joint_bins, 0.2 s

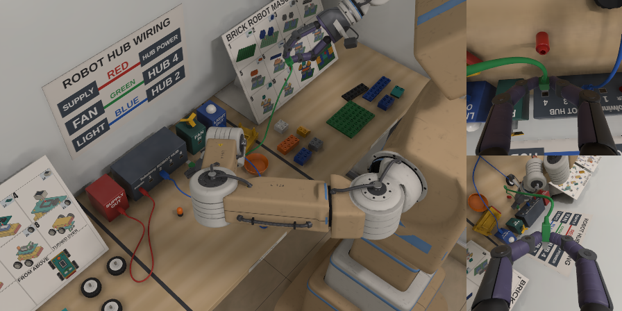R joints 121 26 -84 120 -49 -6 136, 391 37 386, 41 72 -55, 29 47 83, 5, tips 0 -9 145, 0 13 146. L joints 84 36 -104 97 -49 -38 47, 534 242 42, 60 -2 -80, 6 100 2, 8, tips 0 13 145, 0 -12 146. Torso joints 487. Base. Camera -92 805 1152, 40 -47 -78, -76 -65 -1

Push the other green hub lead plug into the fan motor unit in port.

129 128 128 127 128 129 128 0 128 128 128 128 128 128 134 123 121 120 131 135 129 0 128 128 128 128 128 128 127 128 128 128
